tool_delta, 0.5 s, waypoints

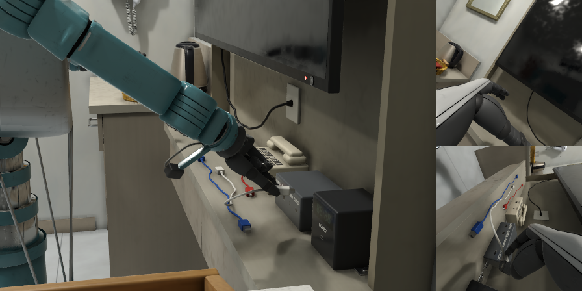R 94 316 946, 70 71 -8, 11 0 99, 5, tips 15 33 124, 16 60 125, 6 45 63. L -243 177 1595, 85 18 -49, -51 12 -85, 96, tips 15 12 123, 21 -106 124, 4 -106 125. Base. Camera 405, 0 25 97, 100 0 0

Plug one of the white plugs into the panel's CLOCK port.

R510518508477500477495t500507498i501493498m500500500 L499500501500500500500 B500500500
